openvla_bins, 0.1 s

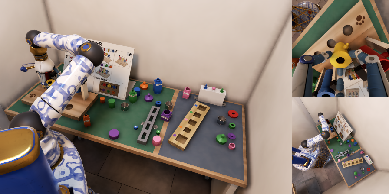R -500 -76 1120, -4 73 68, -2 -69 73, 49, tips 0 -32 146, 28 16 146, -28 16 146. Base. Camera 838, 5 -75 -66

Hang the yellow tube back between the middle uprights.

130 126 126 131 128 128 61 128 128 128 128 128 128 128 128 128 128 128 128
